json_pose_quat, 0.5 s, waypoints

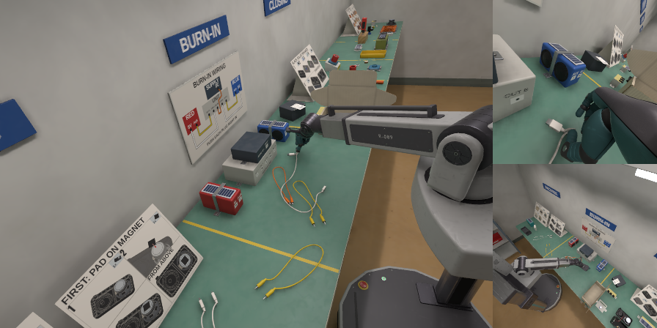R 524 -489 42, 22 2 -97, 15 -99 1, 11, tips 17 27 104, 17 68 105, 6 36 87, -8 31 79, -18 32 70. Base. Camera 373 633 785, 29 -76 -58, -96 -25 -15
{"arm": {"position": [0.524, -0.489, 0.042], "rotation": [0.004, -0.991, -0.076, -0.113], "gripper": 0.011, "thumb": [0.017, 0.027, 0.104], "index": [0.017, 0.068, 0.105], "middle": [0.006, 0.036, 0.087], "ring": [-0.008, 0.031, 0.079], "little": [-0.018, 0.032, 0.070]}, "base": [0.000, 0.000, 0.000]}

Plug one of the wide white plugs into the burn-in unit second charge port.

{"arm": {"position": [0.543, -0.485, 0.027], "gripper": 0.010, "ring": [-0.009, 0.031, 0.078], "little": [-0.018, 0.032, 0.071]}}
